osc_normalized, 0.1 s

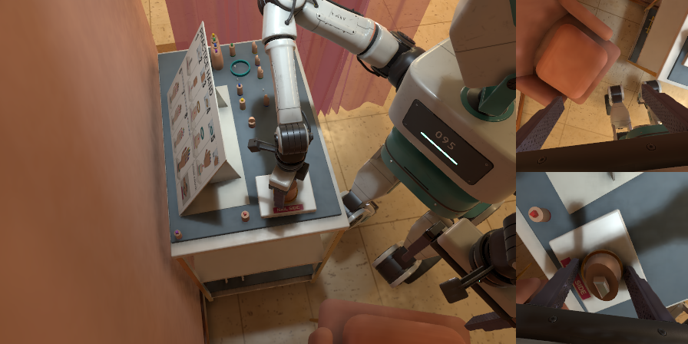R 406 -190 807, 0 0 -100, -88 -47 0, 75. L 395 194 1076, 0 0 -100, 0 -100 0, 128. Base. Camera 709 115 1742, -26 -37 -89, -80 60 -1

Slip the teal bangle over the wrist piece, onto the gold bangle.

[0.002, 0.000, 0.025, 0.000, 0.000, 0.000, -0.18, 0.000, 0.000, 0.000, 0.000, 0.000, 0.000, -1.00, 0.000, 0.000, 0.000]
